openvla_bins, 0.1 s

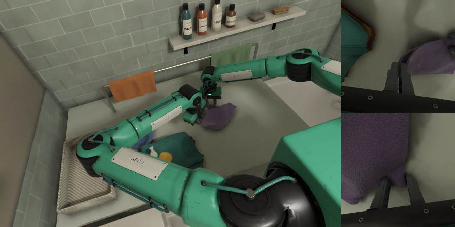R 225 -45 1088, 20 66 72, -94 -8 33, 31. L 128 35 902, 29 48 83, 56 -78 27, 4. Base. Camera 820, -13 -66 -74

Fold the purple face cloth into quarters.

129 128 128 128 128 128 57 128 128 128 128 128 128 0 128 128 128
